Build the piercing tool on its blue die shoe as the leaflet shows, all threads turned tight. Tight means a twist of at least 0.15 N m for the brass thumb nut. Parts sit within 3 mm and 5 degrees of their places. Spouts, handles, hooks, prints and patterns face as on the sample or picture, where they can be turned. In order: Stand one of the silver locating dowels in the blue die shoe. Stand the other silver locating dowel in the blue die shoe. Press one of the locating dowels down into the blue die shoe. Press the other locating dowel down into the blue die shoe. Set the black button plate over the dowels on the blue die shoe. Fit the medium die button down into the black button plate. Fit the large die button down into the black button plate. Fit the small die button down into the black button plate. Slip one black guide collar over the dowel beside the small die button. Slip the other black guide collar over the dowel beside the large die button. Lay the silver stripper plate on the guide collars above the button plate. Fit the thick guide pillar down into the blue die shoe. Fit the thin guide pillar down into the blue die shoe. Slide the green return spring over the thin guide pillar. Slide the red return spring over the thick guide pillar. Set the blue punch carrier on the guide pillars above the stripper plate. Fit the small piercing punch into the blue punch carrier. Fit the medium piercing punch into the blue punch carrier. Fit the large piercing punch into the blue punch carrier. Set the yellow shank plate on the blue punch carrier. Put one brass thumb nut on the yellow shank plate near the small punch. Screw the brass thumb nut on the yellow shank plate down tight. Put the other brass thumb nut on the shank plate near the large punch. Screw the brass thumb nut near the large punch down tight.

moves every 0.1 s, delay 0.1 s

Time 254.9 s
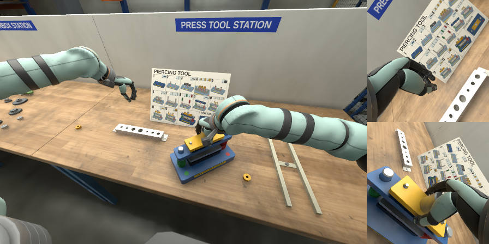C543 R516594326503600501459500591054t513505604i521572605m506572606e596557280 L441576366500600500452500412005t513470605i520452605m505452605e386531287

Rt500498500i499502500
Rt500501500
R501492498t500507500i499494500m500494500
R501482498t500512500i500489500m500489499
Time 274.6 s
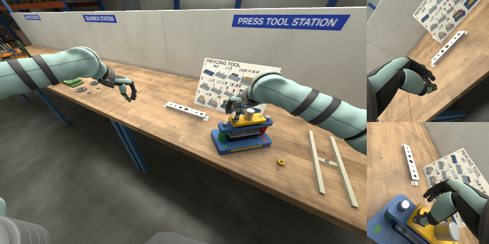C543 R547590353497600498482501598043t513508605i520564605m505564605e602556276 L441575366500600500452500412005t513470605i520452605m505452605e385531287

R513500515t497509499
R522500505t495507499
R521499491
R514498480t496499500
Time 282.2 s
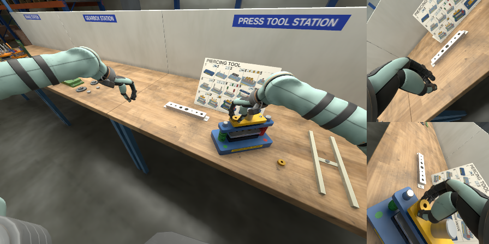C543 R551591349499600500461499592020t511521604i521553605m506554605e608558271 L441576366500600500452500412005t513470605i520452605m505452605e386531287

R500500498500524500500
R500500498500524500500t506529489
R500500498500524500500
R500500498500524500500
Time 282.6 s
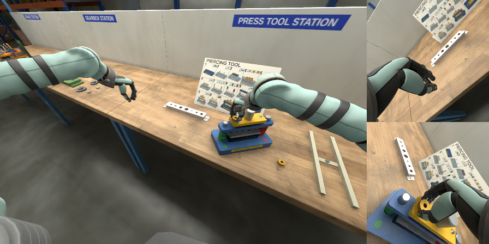C543 R551591349500600501497499600020t511521604i521553605m506554605e606555273 L441576366500600500452500412005t513470605i520452605m505452605e385531287

R500500498500525500500
R500500498500523500500t507529488
R500500498500514500500
hold
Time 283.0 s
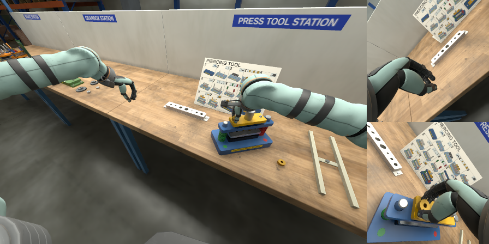C543 R551591349500600501530499595020t511521604i521553605m506554605e602551276 L441576366500600500452500412005t513470605i520452605m505452605e385531287

hold
R499500499500511500500
R499500499499521500500
R499500498499524500500
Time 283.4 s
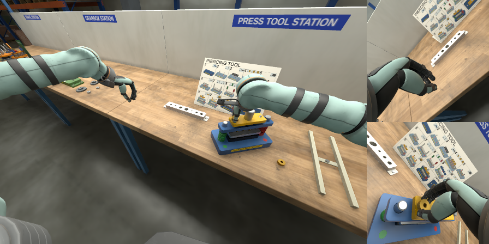C543 R551591349500600501543500590020t512521604i521553605m506554605e599549278 L441576366500600500452500412005t513470605i520452605m505452605e385531287

R499500499500523500500
R499500499500515500500
hold
Rt509529488m498484493
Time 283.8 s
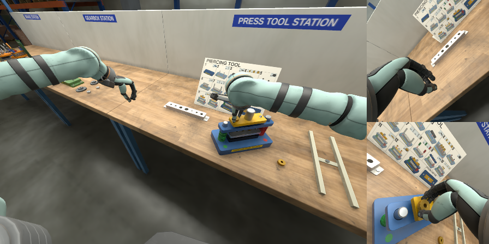C543 R551591349500600500565500576019t510521604i521553605m506554605e594545281 L441576366500600500452500412005t513470605i520452605m505452605e386531287

hold
R500500498500499500500t507523492i497489496m499488495
R500498498500492500500t502508498i499496499m500496499
R500497498500487500500t499500500i500501500m501501500
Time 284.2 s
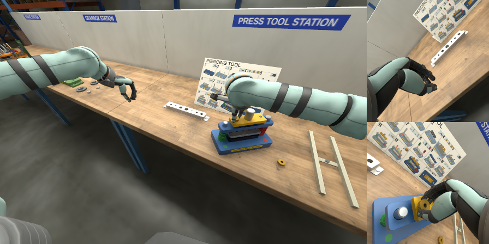C543 R551591349500600500563500577020t511521604i521553605m505554605e593545281 L441576366500600500452500412005t513470605i520452605m505452605e385531287

R500497498500491500500t499499500m501501500
Rt499499500i500501500m501502500
Rt499498500i500501500m501502500
Rt499495500i500506500m500506500
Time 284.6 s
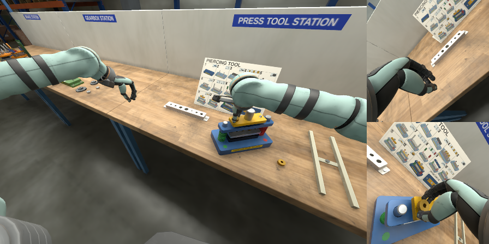C543 R551590348500600500555500584025t511519604i521556605m506557605e596546280 L441576366500600500452500412005t513470605i520452605m505452605e385531287

Rt500494500i500509500m499508500
Rt501496500i499508500
R501499499t502499500i499504500m499503500
hold
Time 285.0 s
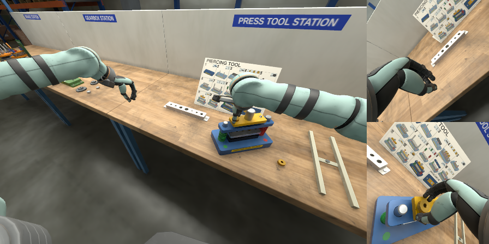C543 R551590348500600500555500584038t511514604i521564605m506564605e596546280 L441576366500600500452500412005t513470605i520452605m505452605e385531287

hold
hold
R501499498500488501500
R501499498500467501500
R502498499501454500500
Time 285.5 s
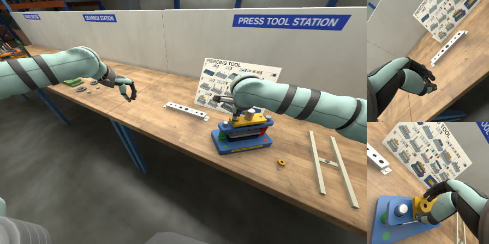C543 R551591348500600500548500588037t512514604i520564605m505564605e598548279 L441576366500600500452500412005t513470605i520452605m505452605e386531287

R503498499501450500500
R502498499501449500500
R501498499501449500500
R500499499501461501500t500505500i500495500m500495500
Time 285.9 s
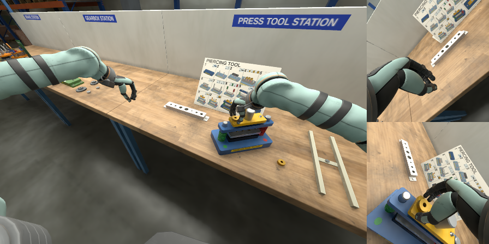C543 R551590348500600500476500597037t512514604i520564605m505564605e607556272 L441576366500600500452500412005t513470605i520452605m505452605e385531287

R500499500501482501500
R500500499i500495500m500495500
Rt500504500i500495500m500495500
Rt500499500i500495500m500495500
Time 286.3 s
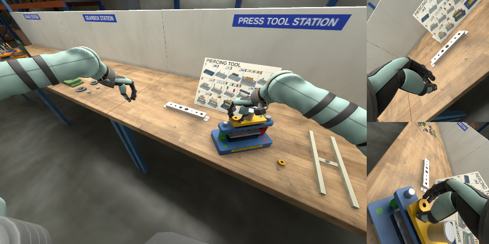C543 R551591348500600501444499583029t513518604i520560605m505560605e608560271 L441576366500600500452500412005t513470605i520452605m505452605e385531287

Ri500495500m500495500
Ri500495500m500495500
Ri500499500m500499500
Rt501512498i499495498m500495497
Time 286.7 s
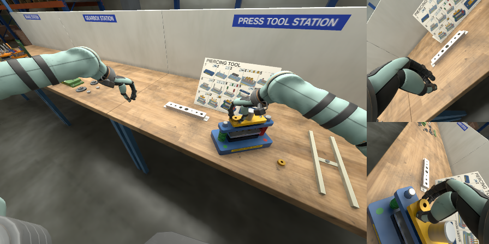C543 R551591349500600501444499583025t512518604i520555606m505555606e608560271 L441576366500600500452500412005t513470605i520452605m505452605e385531287

Rt502524493i498489496m499490495
Rt503531488i498485494m499486493
R501500498t503529489
R500500499500504500500t503529489i497484494m500485493
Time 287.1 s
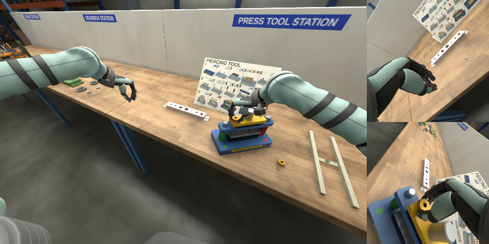C543 R551591348500600501444499583020t513521604i520554605m505554605e608560271 L441576366500600500452500412005t513470605i520452605m505452605e385531287

R500500499500511500500
R501500499500512501500
Rm499485494
R501500499500502500500
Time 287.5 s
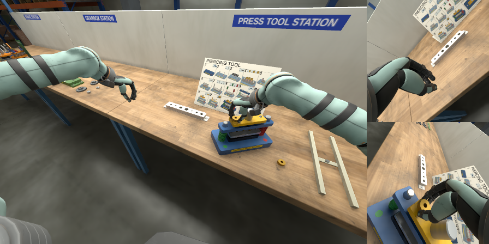C543 R551591349499600501454499589020t510521604i519553605m506553604e608559271 L441576366500600500452500412005t513470605i520452605m505452605e386531287

hold
Rt507530488i498485495m499485493
R502500499500504500500
R502500499500512500500
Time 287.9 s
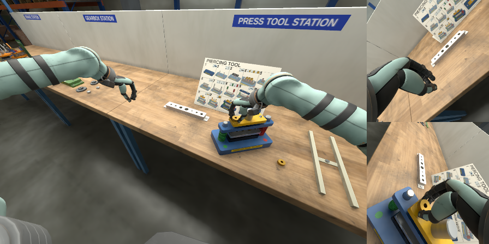C543 R551591349499600501456499590020t510521604i519553605m505553605e608559271 L441576366500600500452500412005t513470605i520452605m505452605e386531287

R501500499500513500500
hold
R502500499500502500500
hold
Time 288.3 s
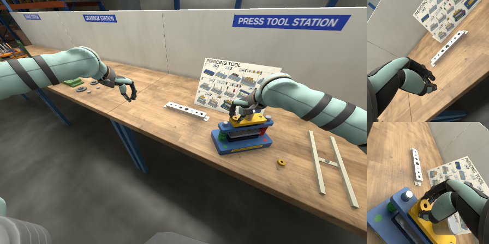C543 R551591349500600501468499595019t509521604i520553605m504553605e608557271 L441576366500600500452500412005t513470605i520452605m505452605e386531287

hold
R501500499500509500500t509530488
R501500499500516500500
R502500499500511500500
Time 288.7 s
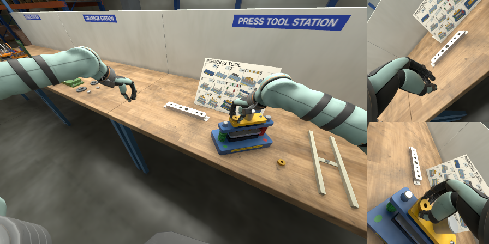C543 R551591349500600501477499597019t509521604i520553605m504553605e607556272 L441576366500600500452500412005t513470605i520452605m505452605e386531287

hold
hold
Rt511530488
R501500499500499500500t509523492i498489496m501489495
R501498499500493500500t503508499i499496499m500496499
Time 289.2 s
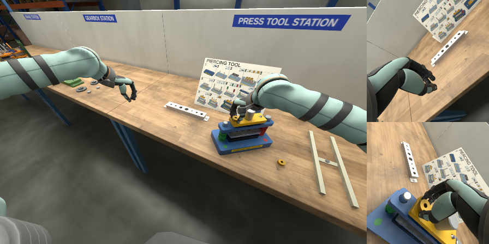C543 R551591349500600501483499598019t509522604i520553605m504553605e607556272 L441576366500600500452500412005t513470605i520452605m505452605e386531287

R501497499500488500500t500499500i500501500m500501500
R501497499500491500500t499499500i500501500m499501500
Rt499499500i500502500m500502500
Rt499499500i500502500m500502500
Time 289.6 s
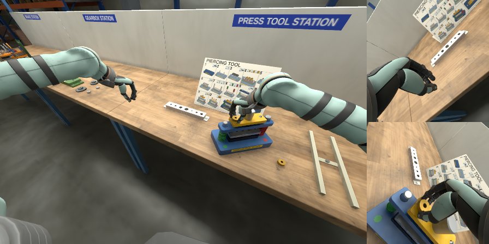C543 R551591349500600501470499595024t509519604i521555605m504555605e608557271 L441576366500600500452500412005t513470605i520452605m505452605e385531287

Rt500496500i500506500m500506500
Rt502494500i499508500m500508500
Rt503496500m501507500
hold
